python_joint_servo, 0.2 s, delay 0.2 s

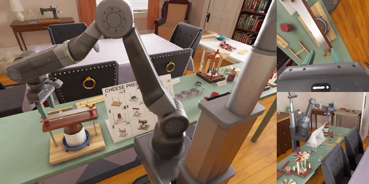R joints -68 35 75 0 70 6, 324 465 255, 0 0 -100, -88 48 0, 55. Torso joints 466. Base. Camera -339 343 731, 75 -35 -56, -42 -91 1
arm.servo_j([-1.178, 0.612, 1.301, -0.002, 1.222, 0.105])
arm.gripper.move(0.055)
torso.move(0.466)
base.move(0.000, 0.000, 0.000)

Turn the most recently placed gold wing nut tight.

arm.servo_j([-1.156, 0.721, 1.118, 0.007, 1.300, -0.197])
arm.gripper.move(0.056)
